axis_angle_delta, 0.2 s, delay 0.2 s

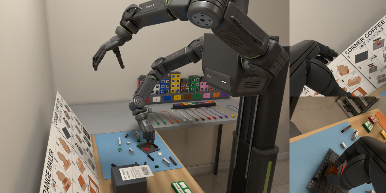R 349 -201 829, -2 2 -100, -29 96 2, 7, tips 12 26 104, 13 54 105, 6 38 53, -8 36 47, -19 35 43. L 568 -23 1250, 0 0 -100, -100 0 0, 81, tips 13 10 103, 18 -89 104, 3 -90 105, -11 -90 102, -24 -88 86. Base. Camera 697 897 1412, -27 -92 -29, -96 27 1

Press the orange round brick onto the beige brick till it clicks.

right position: 0.0 0.0 1.3; gripper: 1.6; thumb: 0.0 -0.7 0.0; index: 0.0 0.5 0.0; middle: 0.0 -0.1 0.5; ring: 0.0 -0.1 0.4; little: 0.1 -0.2 0.4
left position: 0.0 0.0 0.0
base: 0.0 0.0 0.0
